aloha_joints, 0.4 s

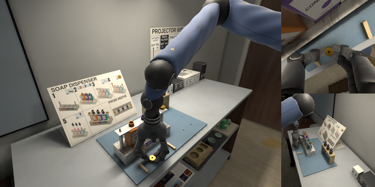R joints 113 -10 -109 106 -62 15 -34, 517 286 850, 0 0 -100, -48 -88 0, 17, tips 0 -21 176, 15 19 177, -15 18 178. Torso joints 584. Base. Camera 165 552 1341, 77 -48 -42, -54 -84 -3
[1.973, -0.179, -1.902, 1.859, -1.077, 0.266, -0.602, 0.11, 0.000, -0.021, 0.176, 0.015, 0.019, 0.177, -0.015, 0.018, 0.178, 0.584, 0.000, 0.000, 0.000]

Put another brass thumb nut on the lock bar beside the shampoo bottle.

[1.912, -0.157, -1.827, 1.852, -1.183, 0.236, -0.650, 0.01, 0.000, -0.007, 0.171, 0.015, 0.010, 0.174, -0.015, 0.007, 0.174, 0.584, 0.000, 0.000, 0.000]
